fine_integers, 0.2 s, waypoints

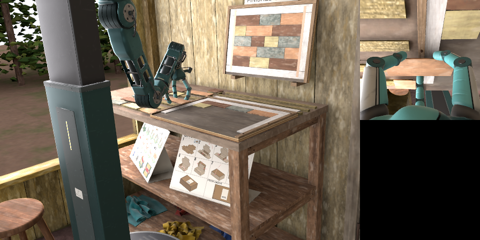R 450 119 52, 0 1 -100, -58 -81 -1, 67, tips 0 -41 152, 36 21 152, -38 22 152. Base. Camera -708 -1062 452, 67 68 -29, 69 -72 -8
44987,11869,5177,-29857,9563,6,6730,0,-4095,15230,3570,2061,15206,-3782,2184,15235,0,0,0

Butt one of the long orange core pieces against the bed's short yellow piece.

46042,6601,5170,-29912,9574,8,5259,0,-3779,15138,3185,1828,15140,-3013,1702,15076,14,0,-3
